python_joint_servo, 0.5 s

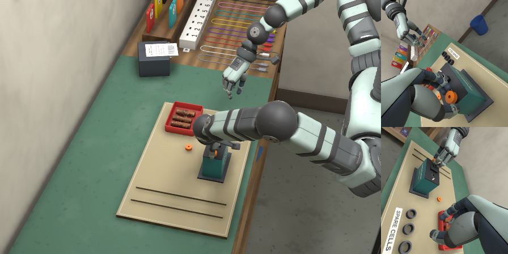R joints 148 48 26 118 22 -19 -75, 463 -196 998, -1 0 -100, 58 81 0, 13, tips 12 22 104, 13 57 106, 6 37 62, -8 34 55. L joints 132 17 27 101 -7 -30 -78, 480 44 966, 0 -1 -100, -5 100 -1, 28, tips 13 -19 105, 20 -60 105, 5 -60 105, -8 -34 55. Torso joints 721. Base. Camera 265 1357 2236, 16 -73 -66, -97 -23 2
right.servo_j([2.582, 0.845, 0.450, 2.055, 0.379, -0.329, -1.303])
right.gripper.move(0.013)
right.move_thumb(0.012, 0.022, 0.104)
right.move_index(0.013, 0.057, 0.106)
right.move_middle(0.006, 0.037, 0.062)
right.move_ring(-0.008, 0.034, 0.055)
left.servo_j([2.302, 0.295, 0.473, 1.760, -0.122, -0.530, -1.355])
left.gripper.move(0.028)
left.move_thumb(0.013, -0.019, 0.105)
left.move_index(0.020, -0.060, 0.105)
left.move_middle(0.005, -0.060, 0.105)
left.move_ring(-0.008, -0.034, 0.055)
torso.move(0.721)
base.move(0.000, 0.000, 0.000)

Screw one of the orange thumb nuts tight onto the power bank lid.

right.servo_j([2.579, 0.844, 0.449, 2.053, 0.377, -0.328, -1.304])
right.gripper.move(0.012)
right.move_thumb(0.013, 0.022, 0.104)
right.move_index(0.013, 0.057, 0.105)
right.move_middle(0.006, 0.036, 0.062)
left.servo_j([2.448, 0.186, 0.604, 2.095, 0.350, 0.177, -0.307])
left.move_thumb(0.012, -0.019, 0.105)
